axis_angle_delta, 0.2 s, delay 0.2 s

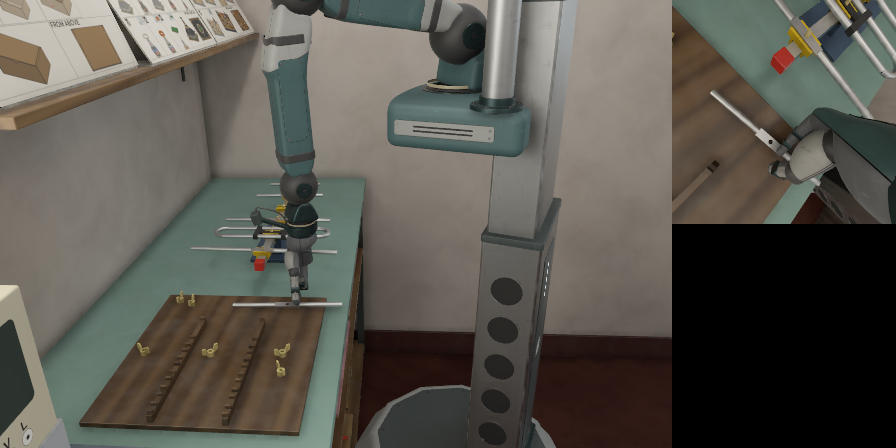R 292 293 37, -25 55 -80, 33 -73 -60, 5, tips 15 32 125, 16 60 125, 6 43 74. Base. Camera -258 1147 623, 43 -82 -39, -89 -46 -3

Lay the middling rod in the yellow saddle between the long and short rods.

position: -4.1 -2.0 0.0; rotation: -0.28 0.20 0.94 0.1; gripper: 0.6; thumb: 0.0 0.0 0.0; index: -0.1 0.3 0.1; middle: 0.0 0.0 -0.1
base: 0.0 0.0 0.0
